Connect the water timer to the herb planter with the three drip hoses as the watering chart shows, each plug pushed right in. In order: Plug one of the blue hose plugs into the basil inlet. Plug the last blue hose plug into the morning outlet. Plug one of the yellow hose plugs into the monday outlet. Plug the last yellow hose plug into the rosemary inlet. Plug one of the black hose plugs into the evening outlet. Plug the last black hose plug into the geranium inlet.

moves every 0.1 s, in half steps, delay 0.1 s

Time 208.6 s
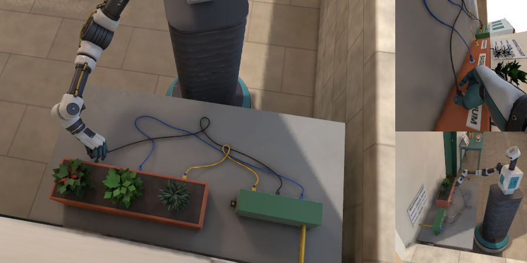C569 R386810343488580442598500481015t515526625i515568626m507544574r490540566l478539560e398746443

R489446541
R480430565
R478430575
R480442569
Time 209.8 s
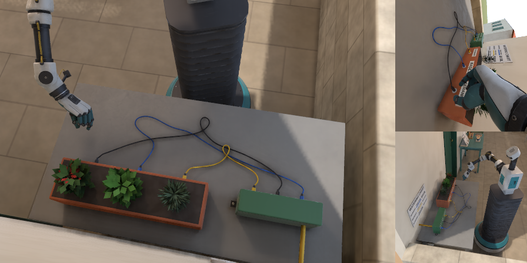C569 R376788367488580442598501481015t515526625i515568626m507544574r490540566l478539560e373695455

hold
hold
hold
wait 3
R507502497
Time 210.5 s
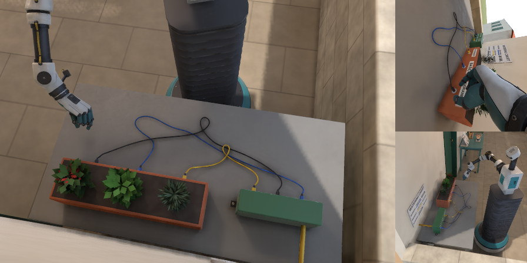C569 R377788368488580442598500481015t515526625i515568626m507544574r490540566l478539560e373693454

R512508488
R516512479499500498500
R515514475
R518524467
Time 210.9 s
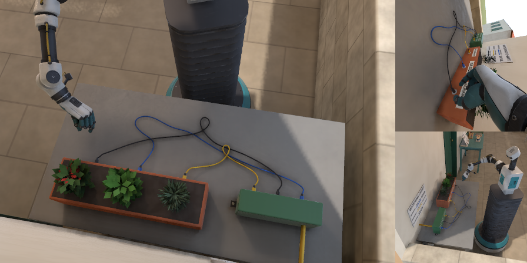C569 R378790365489581442598499481015t515526625i515568626m507544574r490540566l478539560e373705460

R520534455
R523542447
R526552439
R528562433
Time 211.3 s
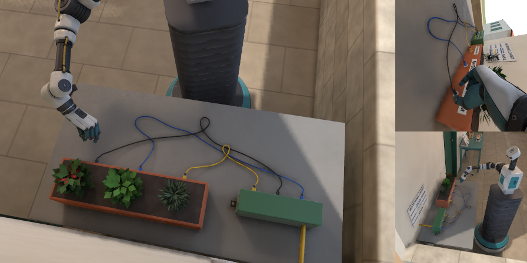C569 R382798355490581442598499481015t515526625i515568626m507544574r490540566l478539560e380729460

R527560440
R517548456
R507528479
hold
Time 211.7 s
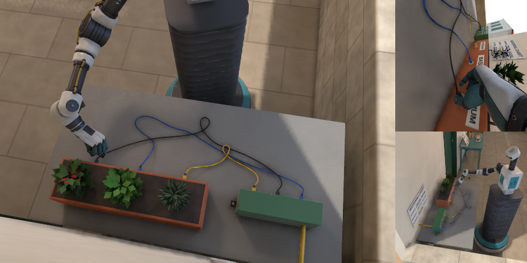C569 R386809344490581442598499481015t515526625i515568626m507544574r490540566l478539560e396745446

hold
Rt500503500i500496500
Rt500505499i501495499
Rt500503500i500497500
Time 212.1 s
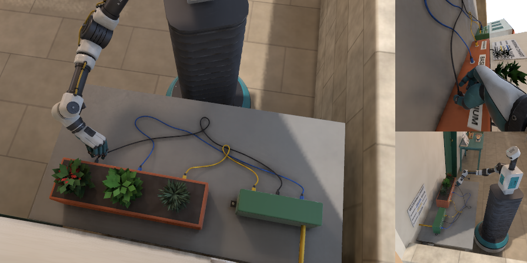C569 R386810344489580442598499481013t515527625i515566626m507544574r490540566l478539560e397746444

Rt500506499i501494499r500500499l501500499
Rt500501500i500499500r500501500l501500500
Rt500503500i500496500
Rt500502501
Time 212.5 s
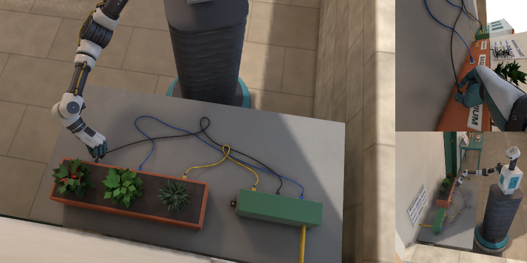C569 R386810344489580442598499481006t515532624i516562625m507544574r490540566l479539559e397746444

Rt500503500i500496500
Rt500501500i500499500
Rt500507498i501492498m500500499r500500499l500500499
Rt499501500i500498500m499500500r500499500l499500500
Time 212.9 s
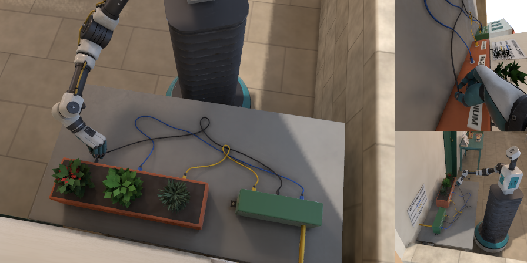C569 R386810344489580442598499481002t516534624i516560625m507544574r490541566l479539560e397746444

Rt500507498i501492498m500500499r500500499l500500499
Rt500505499i501494498m500500497r500500497l500500498
Rt500506499i501494498
Rt500505499i501494498m500500497r500500497l500500498
R500496496t500504499m500500497r500500497l501501498
